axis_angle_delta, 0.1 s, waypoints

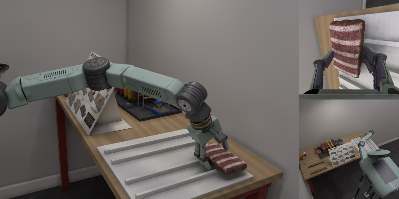R 868 -392 48, 50 2 -87, -87 -3 -50, 80. Base. Camera 316 -984 505, 43 84 -34, 90 -44 5

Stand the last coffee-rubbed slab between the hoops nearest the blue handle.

position: 0.5 0.0 -0.5; rotation: -0.44 -0.90 -0.02 0.1
base: 0.0 0.1 0.0
